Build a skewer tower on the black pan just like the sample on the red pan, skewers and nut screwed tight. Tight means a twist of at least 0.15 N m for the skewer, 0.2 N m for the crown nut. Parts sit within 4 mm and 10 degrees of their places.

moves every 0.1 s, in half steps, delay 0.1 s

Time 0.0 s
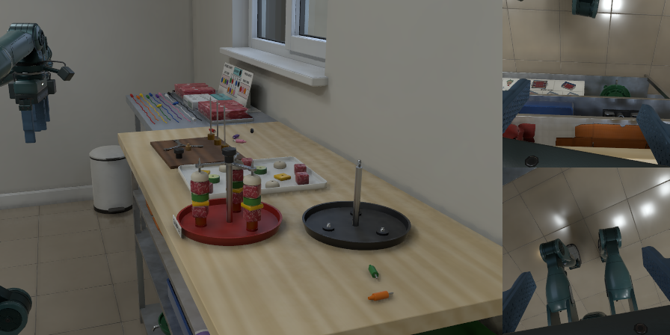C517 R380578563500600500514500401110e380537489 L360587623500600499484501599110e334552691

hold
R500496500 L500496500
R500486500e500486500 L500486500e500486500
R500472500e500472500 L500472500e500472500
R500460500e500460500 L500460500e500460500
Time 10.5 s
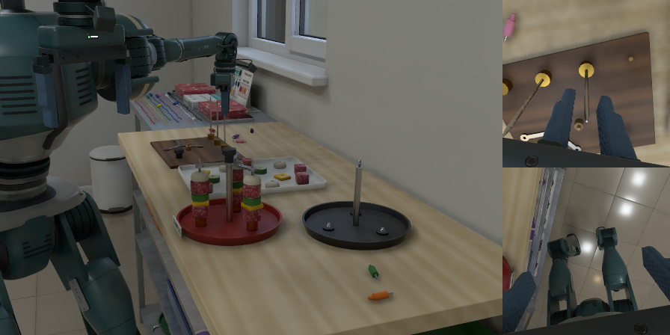C517 R445543449501600500435500424110e389502401 L482592689500600499493499400024e433540632

hold
hold
L500500500501500498476
hold
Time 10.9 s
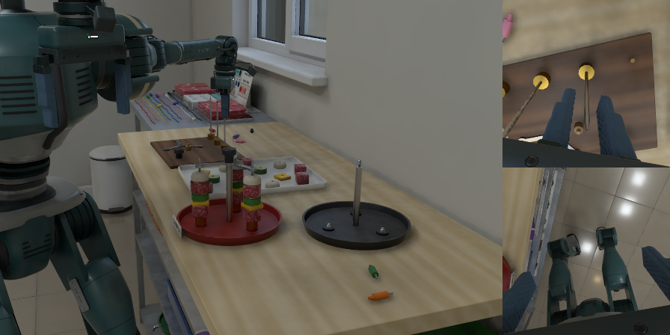C517 R445543449501600500435500424110e389502401 L482594689500600499493499400024e433541632

hold
hold
hold
hold
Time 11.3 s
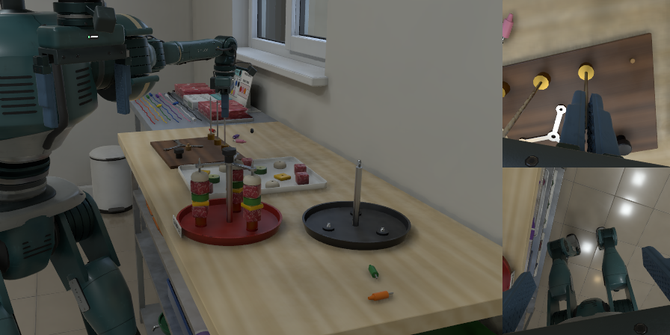C517 R445543449501600500435500424110e389502401 L482594689501600500493500400004e433541632

hold
hold
L500484500
L501464498500498500500
L507448488500494500500
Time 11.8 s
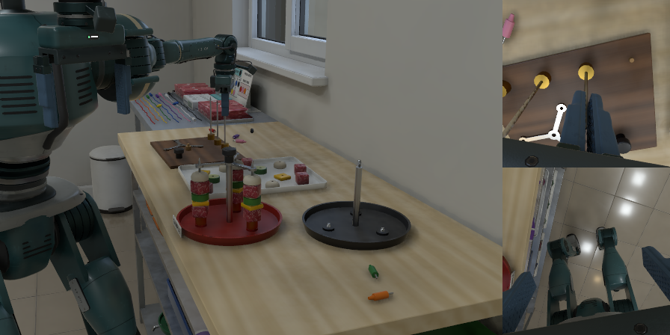C517 R445543449501600500435500424110e389502401 L482592689500600500493500400004e433540632

L517446472500490500500
L538468442500476500500e485502499
L558492411500462500500
L569506394500456500500
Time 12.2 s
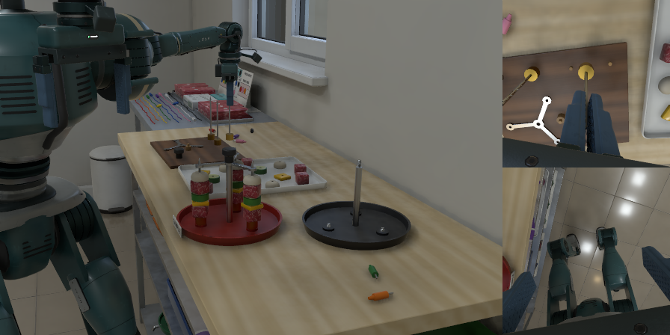C517 R445543449501600500435500424110e389502401 L488584680501600500506500400004e431537632

L572508386500454500500
L573508384500452500500e522522500
L573508384500452500500e530514501
L574506387498454499500e540490502
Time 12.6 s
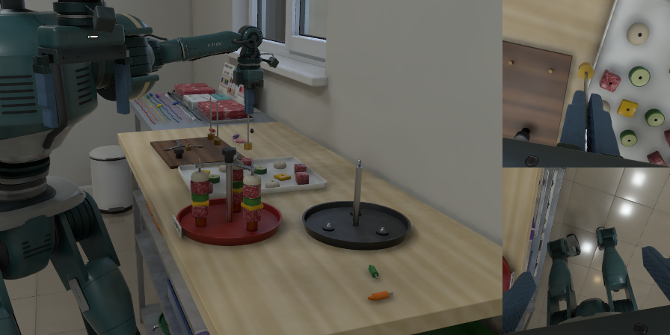C517 R445543449501600500435500424110e389502401 L503585656500600501540501408004e431541632

L572506386498454499500e549484502
L573506384500452500500e556496498
L570508386500452500500e569504494
L572508386500452500500e579500490
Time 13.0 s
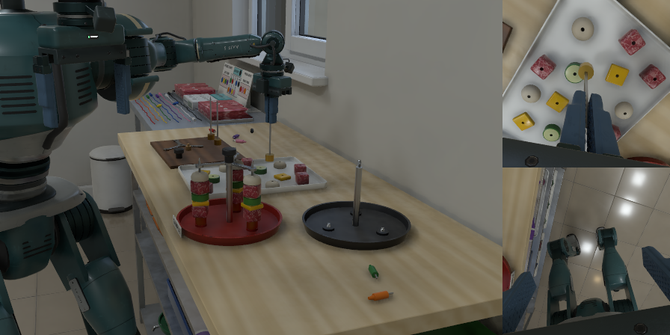C517 R445543449501600500435500424110e389502401 L518586631500600501568500427004e442540632

L571508388500452500500e583496485
L572506386501452498500e585494479
L572504386501454498500e593488471
L571506388501454498500e594488463
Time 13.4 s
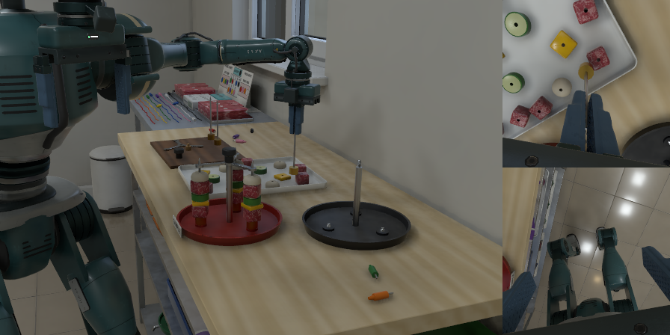C517 R445543449501600500435500424110e389502401 L534588607500600501589500455004e459539629

L571508388498452499500e595486455
L574506387499452497500e596482445
L571506388501452498500
L572504386501452498500
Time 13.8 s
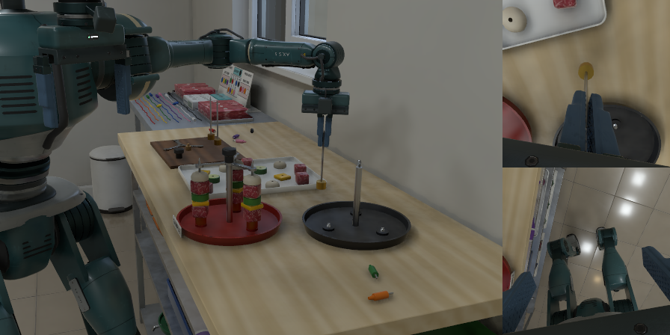C517 R445543449501600500435500424110e389502401 L549589582500600501599500488004e480536619

L572504386500454500500
L571504388500454500500
L571502388499454497500e572486397
L569500394499456497500e563486392
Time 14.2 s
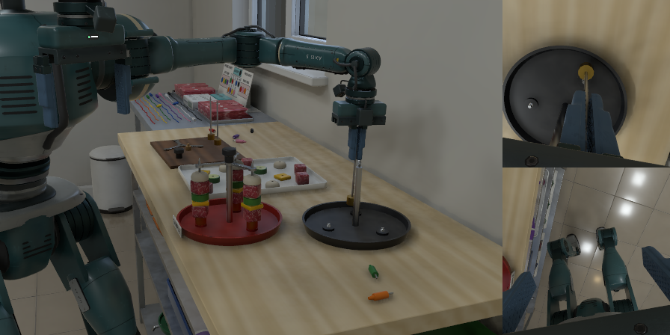C517 R445543449501600500435500424110e389502401 L564590558499600500597501523004e499532600

L563496404501458498500
L547496428501468498500
L531496454501482498500
L514498482501492498500
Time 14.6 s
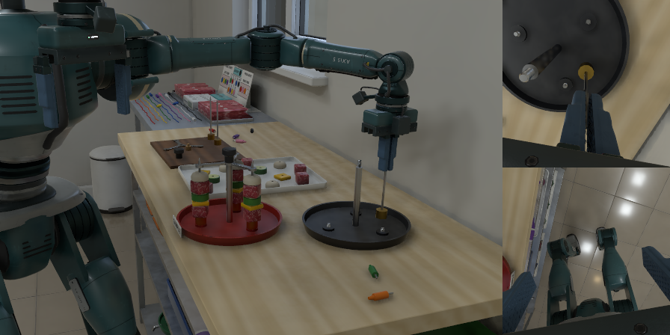C517 R445543449501600500435500424110e389502401 L576590539499600500588500548004e511530578

L504498495
hold
hold
L494496489498496499500
L488494476498492499500
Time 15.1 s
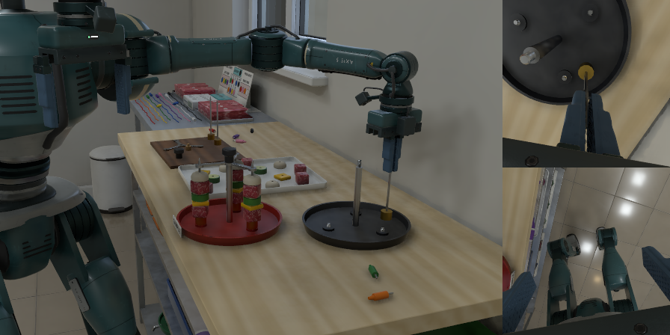C517 R445543449501600500435500424110e389502401 L577590538500600501587500550004e512531574

L486492465498488499500
L484494459498488499500
L487502467498490499500
L492508482
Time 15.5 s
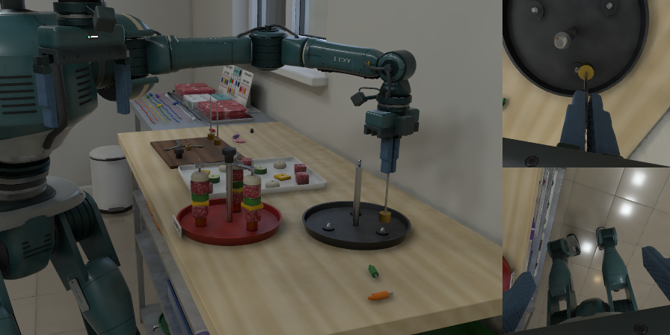C517 R445543449501600500435500424110e389502401 L574589531501600499583500556004e512530574

L497508492
hold
hold
L500498500500498500500
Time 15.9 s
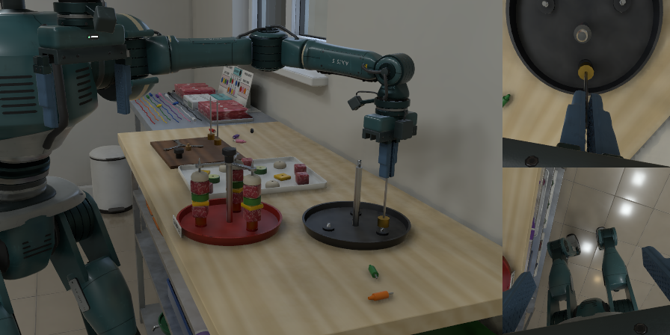C517 R445543449501600500435500424110e389502401 L573590528501600499581500558004e512530573

hold
hold
L498504499
L499508497
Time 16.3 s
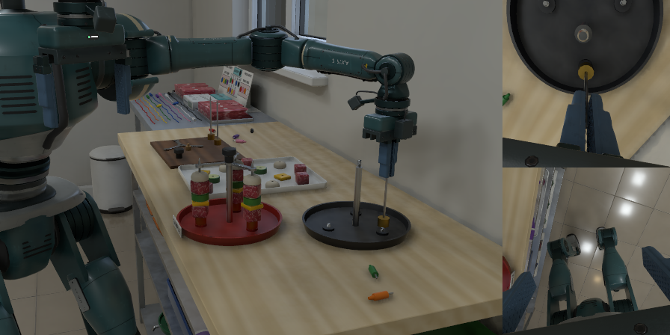C517 R445543449501600500435500424110e389502401 L573590528501600499581500559004e512530573

L501512498
L500512500
L500508500
hold
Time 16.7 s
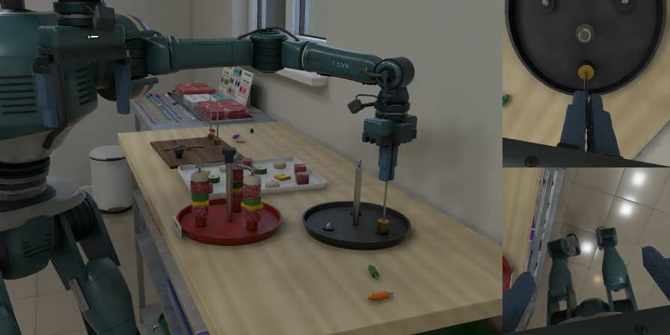C517 R445543449501600500435500424110e389502401 L573592528501600499581500559004e512531573

hold
L500502500500546500500
L500502500501592498500
L500502500501610498500
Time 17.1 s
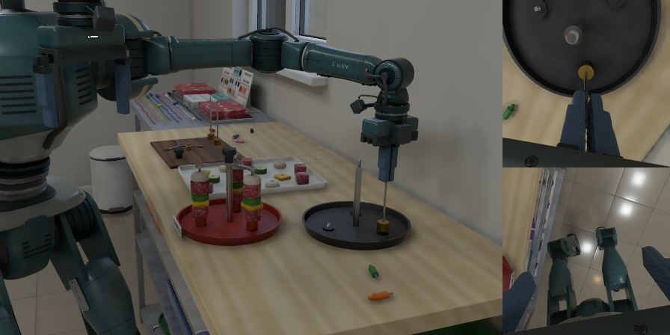C517 R445543449501600500435500424110e389502401 L573592528501600499592500539004e512531573

L500502500500612500500
L500502500500612500500
L498502499501612498500
L498502499501612498500e500494500
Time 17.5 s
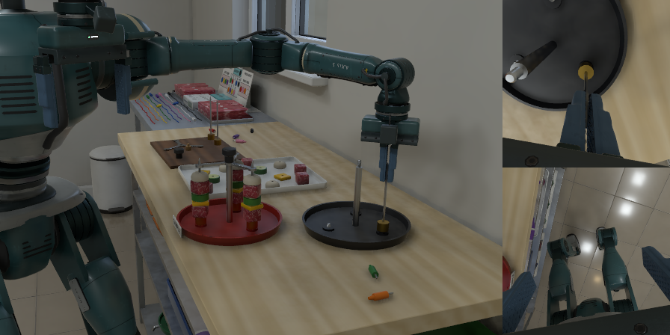C517 R445543449501600500435500424110e389502401 L573592528501600499591499459004e512532573

L498502499501612498500
L498502499501612498500
L496502500501612498500
L496502500500612500500
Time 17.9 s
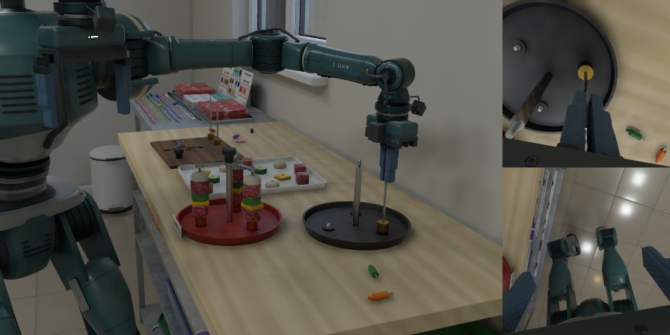C517 R445543449501600500435500424110e389502401 L574592528501600499532498405004e512532572

L496502500502612501500
L495502502502612501500
L497502503500612500500
L497502503500612500500
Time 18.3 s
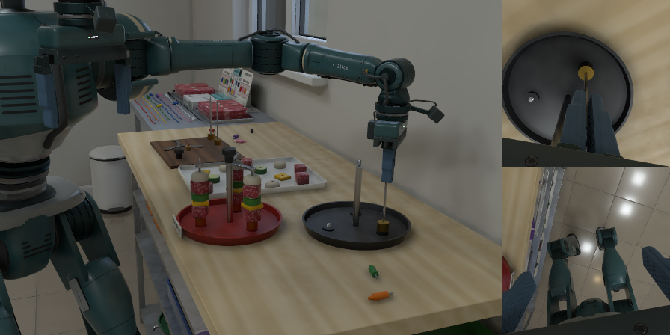C517 R445543449501600500435500424110e389502401 L574592528501600499452499412004e512532572

L497502503502612501500
L496502505502612501500
Re498500499 L498502506502612501500e499496502
L498502506503612499500
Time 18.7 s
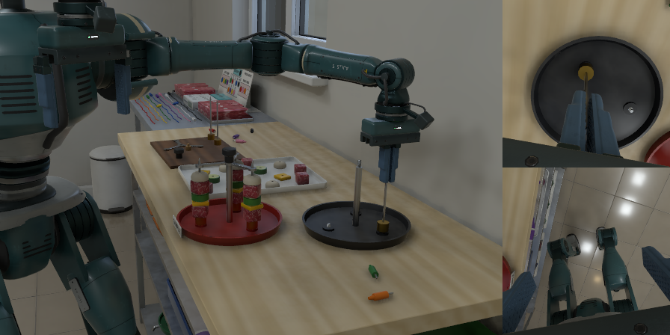C517 R445543449501600500435500424110e389502401 L573592527501600498403500477004e512533573

L498502506503610499500
L500502506503610499500
L500502504503612499500
L500502504503612499500
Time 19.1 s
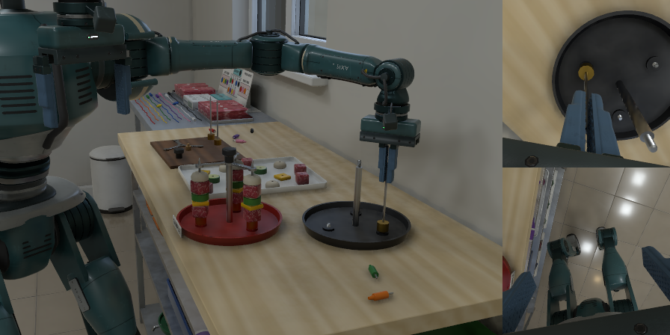C517 R445543449501600500435500424110e389502401 L573592528501600498417501555004e512533573

L500502504501612498500
L500502504501610498500
L501502503501610498500
Re498500499 L501502503501612498500e500496500
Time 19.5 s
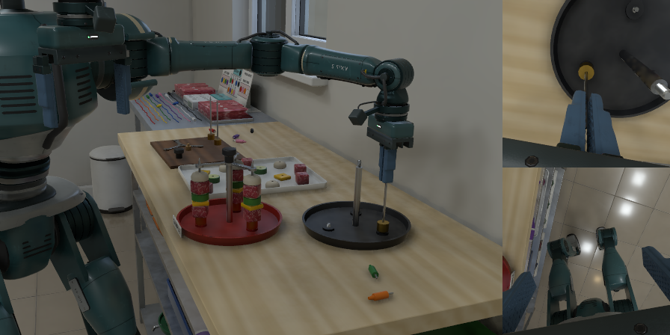C517 R445543449501600500435500424110e389502401 L573592528501600499494501600004e512534573

L501502503500604500510
L502502501500566500500
hold
L501500498501504498500
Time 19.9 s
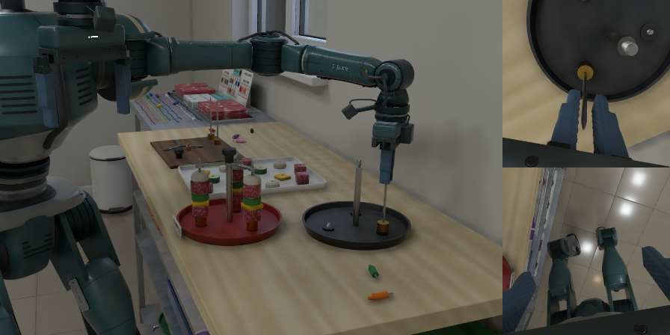C517 R445543449501600500435500424110e389502401 L573593528500600499543501590014e512533573

hold
hold
hold
L500500500500454500500
L500500500500408500500
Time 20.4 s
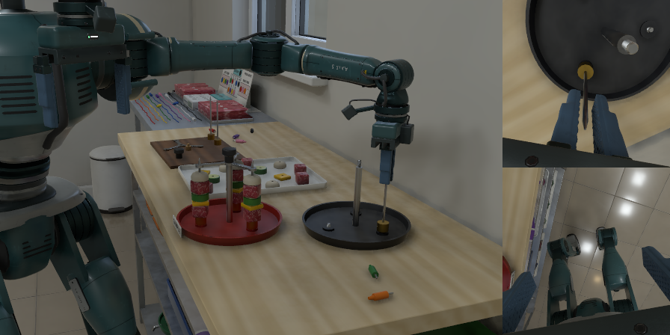C517 R445543449501600500435500424110e389502401 L573593528501600499543500590014e512533573

L500500500500390500500
L500500500498390499500
L500500500498390499500
L500500500499390502500
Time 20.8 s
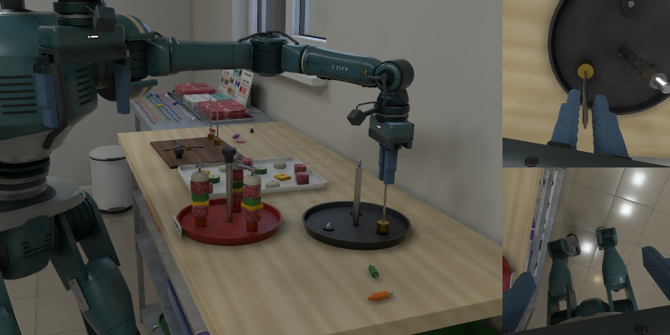C517 R445543449501600500435500424110e389502401 L573593528501600499471501596014e512533573

L500500500499390502500e501494498
L500500500500388500500
L500500500500388500500
L500502500500388500500
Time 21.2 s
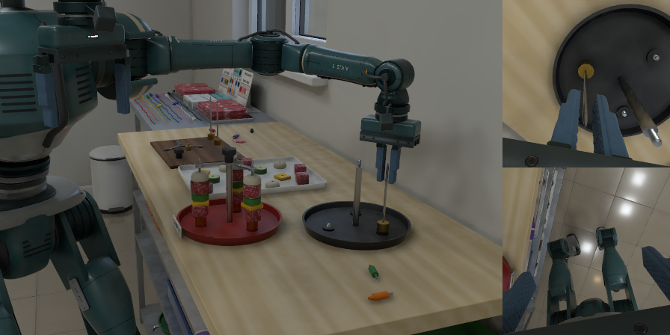C517 R445543449501600500435500424110e389501401 L573592528501600499410501544014e512533573

L500500500500390500500
L500500500498390499500
L500500500498388499500
Re499500502 L500500500500388500500e500492500
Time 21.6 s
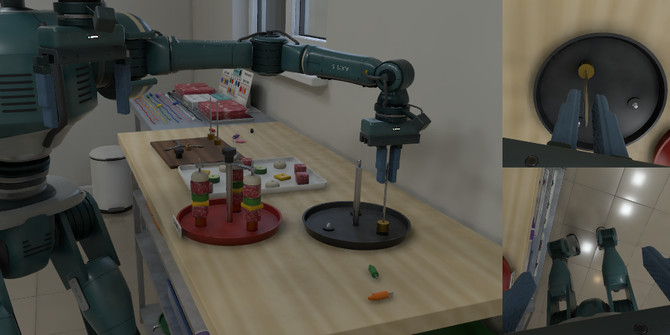C517 R445543449501600500435500424110e389501401 L573593528501600499406500465014e512533573

L501500498500390500500
L501498498500390500500
L500500500500390500500
L499500502500390500500
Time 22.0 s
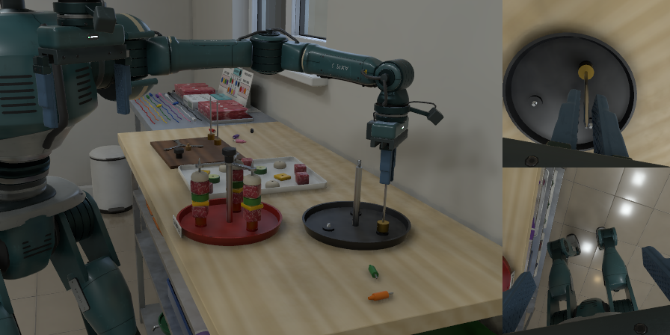C517 R445543449501600500435500424110e388501401 L573593528501600499462499407014e512532573

L500500500500388500500
L500500500500388500500
L500500500500390500500
L500500500498390499500
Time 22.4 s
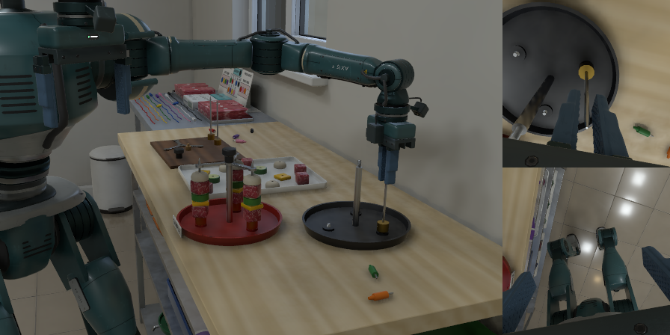C517 R445543449501600500435500424110e388501401 L573593528501600499542499409014e512532573

L500500500498388499500e498492499
L500500500499388502500
L501498498499390502500
L500500500500390500500
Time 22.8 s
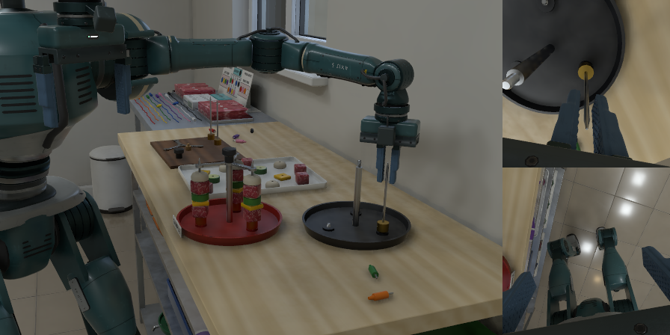C517 R445543449501600500435500424110e388501401 L573593528501600499595499470014e512531572

L500500500500388500500
L500500500500396500500
L500500500500436500500
L500500500500476500500
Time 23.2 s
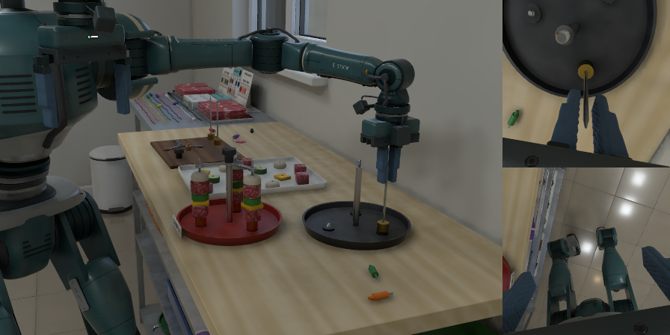C517 R445543449501600500435500424110e388501401 L573592528501600499588500547014e512532572

hold
L500500500500500500486
hold
hold
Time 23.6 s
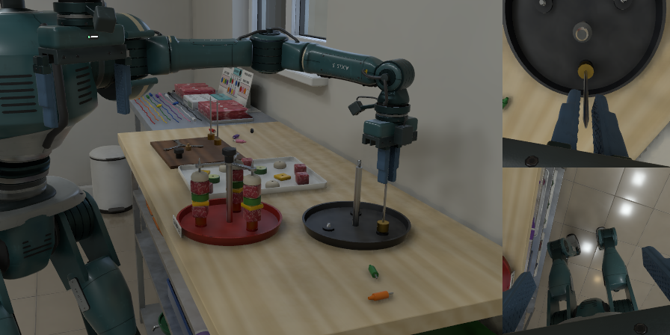C517 R445543449501600500435500424110e388501401 L573592528501600499583500556005e512532572

hold
L500500500500508500500
L500500500500546500500
L500502500500586500500
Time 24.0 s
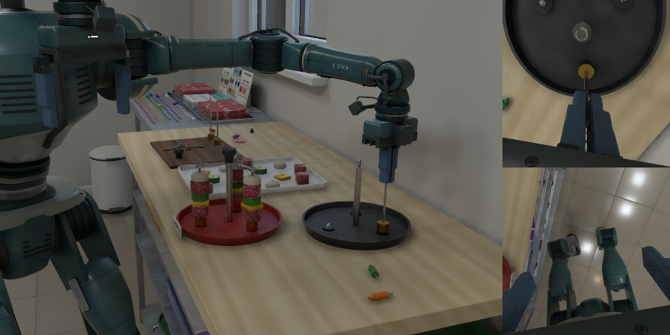C517 R445543449501600500435500424110e388501401 L573592528501600499584500555004e512532572

L500502500500606500500
L500502500501610498500
L500502500501612498500e500496500
Re503506499 L500502500500612500500
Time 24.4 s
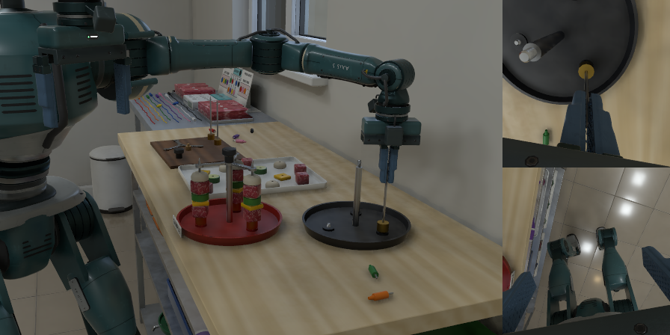C517 R445543449501600500435500424110e388501401 L573593528501600499597499476004e512532572

L500502500500612500500
L500502500501612498500
L500502500501610498500
L500502500500610500500
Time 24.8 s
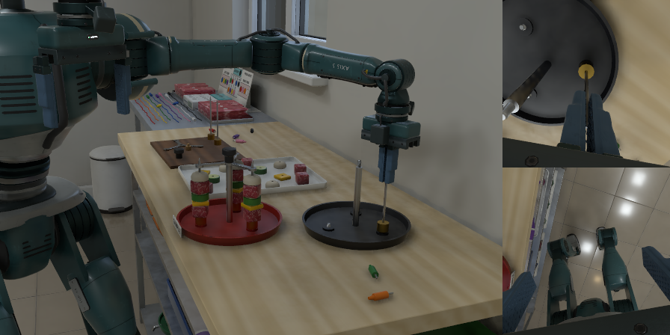C517 R445543449501600500435500424110e389502401 L573593528501600499557499418004e512532572

L500502500500612500500
L500502500500612500500
Re498500499 L500502500500610500500e499494502
L500502500500610500500
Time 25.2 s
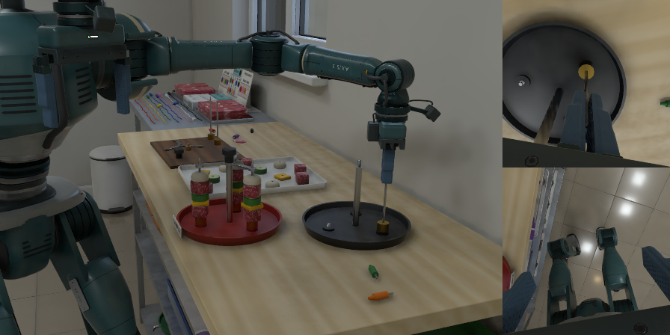C517 R445543449501600500435500424110e389502401 L573593528501600499479499402004e512533572

L500502500500612500500
L500502500500612500500
L500502500500612500500
L500502500500612500500
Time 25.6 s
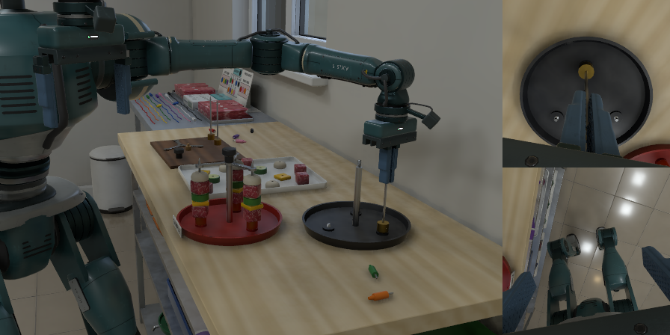C517 R445543449501600500435500424110e389502401 L573593528501600499409500458004e512533572

L500502500500610500500
L500502500501610498500
L500502500501612498500
L500502500500612500500
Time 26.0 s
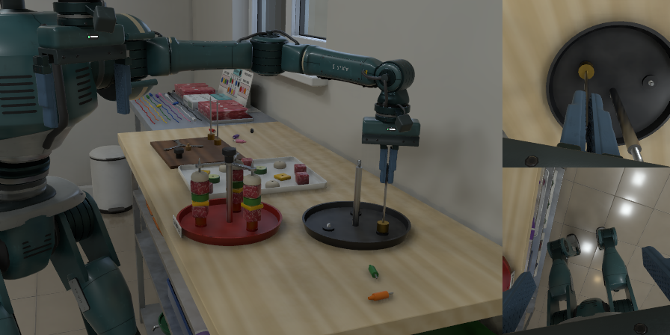C517 R445543449501600500435500424110e389502401 L573593528501600499404501528004e512533573

L500502500500610500500
L500502500501610498500e501496503
L500502500501612498500
L500502500500612500500
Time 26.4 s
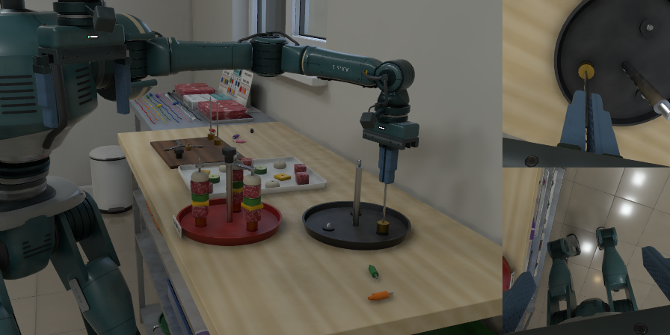C517 R445543449501600500435500424110e389502401 L573593528501600499455501589004e512533572

L500502500500612500500
L500502500500604500510
L500502500500566500500
hold
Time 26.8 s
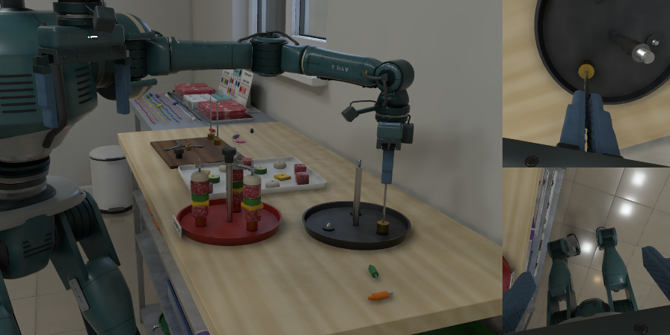C517 R445543449501600500435500424110e389502401 L573593528501600499534501594008e512534573

hold
hold
hold
L500498500500454500500
L500498500500408500500
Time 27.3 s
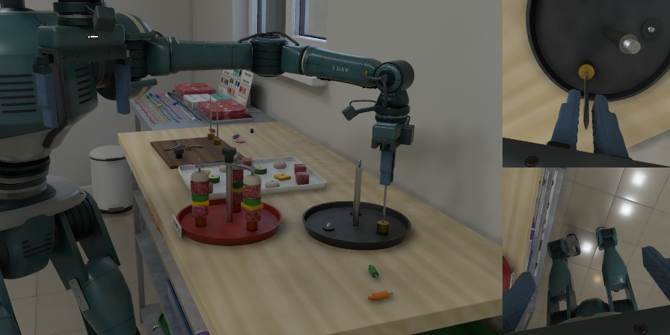C517 R445543449501600500435500424110e389502401 L573593528501600499543501590014e512534573

L500500500500390500500
L500502500500390500500e500494500
L500500500500390500500
L500500500498388499500
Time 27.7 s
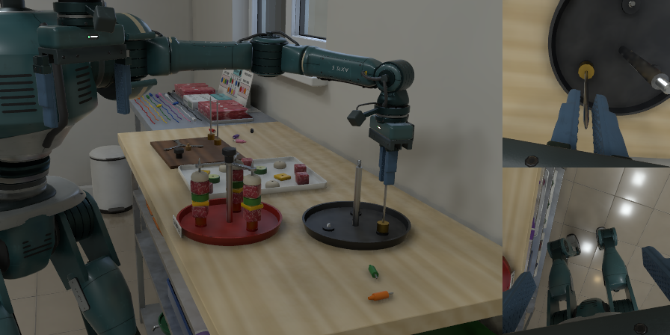C517 R445543449501600500435500424110e389502401 L573593528501600499472501596014e512533572

L500500500498388499500
L500500500500390500500
L500500500500390500500
L500500500498388499500
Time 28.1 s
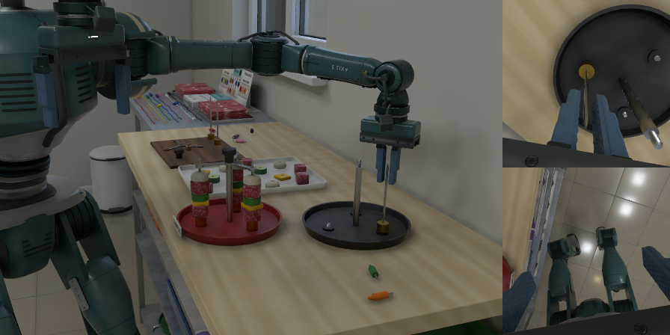C517 R445543449501600500435500424110e389501401 L573593528501600499406501535014e512533572

Re499500502 L500500500498388499500e500494500
L500500500499390502500
L500498500500390500500
L500500500500388500500
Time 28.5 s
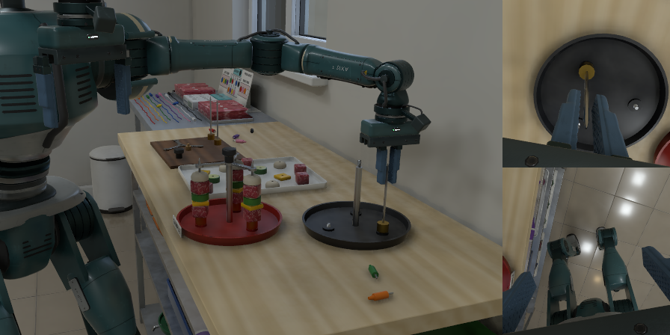C517 R445543449501600500435500424110e389502401 L573593528501600499406500465014e512533572

L500502500500388500500
L500500500500390500500
L500500500498390499500
Re499500502 L500500500498388499500e499494502
